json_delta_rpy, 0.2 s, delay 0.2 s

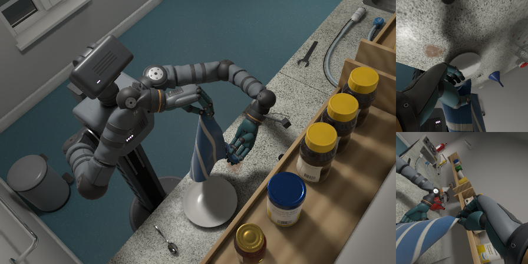R 417 88 1359, 52 23 -82, 26 87 41, 0, tips 14 45 124, 22 50 126, 4 44 124, -13 47 121, -28 49 110. L 459 124 1107, -8 -100 0, 0 0 100, 42, tips 15 -18 124, 21 -75 125, 4 -76 125, -12 -76 121, -27 -77 109. Camera 866 -317 2136, -45 36 -82, 76 64 -14

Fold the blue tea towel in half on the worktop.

{"left": {"position": {"x": -0.3, "y": -3.2, "z": 2.5}, "rotation": {"roll": -7.3, "pitch": 0.6, "yaw": 0.3}, "grip": 0.32, "thumb": {"thumb_x": 0.1, "thumb_y": 0.8, "thumb_z": 0.0}, "index": {"index_x": 0.0, "index_y": 0.4, "index_z": 0.0}, "middle": {"middle_x": 0.0, "middle_y": 1.7, "middle_z": 0.0}, "ring": {"ring_x": 0.0, "ring_y": -1.3, "ring_z": 0.0}, "little": {"little_x": -0.1, "little_y": -1.0, "little_z": 0.0}}}
